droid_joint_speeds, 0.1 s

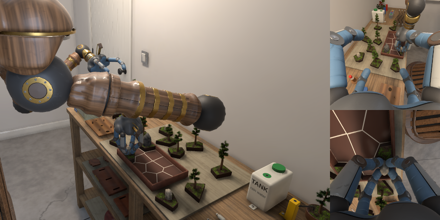R joints 17 76 -104 116 69 -83 -26, 471 92 69, 2 3 -100, -62 79 1, 21, tips 0 -19 179, 16 0 178, 0 22 179, -23 0 178. L joints 87 41 -55 110 115 -99 81, 535 385 329, 22 -91 -34, -63 -40 67, 132, tips 0 76 179, 76 0 179, 0 -76 179, -75 0 179. Torso joints 398. Base. Camera -12 -808 690, 56 74 -38, 81 -58 6

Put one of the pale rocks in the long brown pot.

[0.00, 0.00, 0.00, 0.00, 0.00, 0.00, 0.00, 0.88, 0.000, -0.016, 0.002, 0.016, 0.000, 0.002, 0.000, 0.017, 0.002, -0.018, -0.001, 0.004, 0.00, 0.00, 0.00, 0.00, 0.00, 0.00, 0.00, 0.32, 0.000, 0.000, 0.000, 0.000, 0.000, 0.000, 0.000, 0.000, 0.000, 0.000, 0.000, 0.000, 0.000, 0.000, 0.000, 0.00]
